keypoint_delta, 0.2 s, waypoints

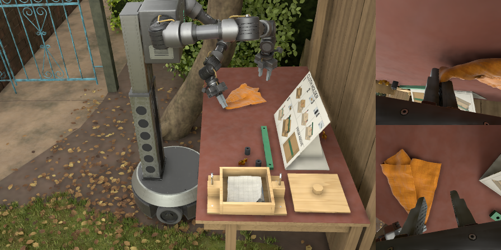R 348 974 1721, 1 98 19, 67 13 -73, 40. L 140 1138 1707, 42 71 -57, 81 0 59, 2. Base. Camera 1968, -3 59 80, 100 5 0

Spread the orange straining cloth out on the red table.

R505513528506504491493500480 L499501500498498497505498502 B501500500
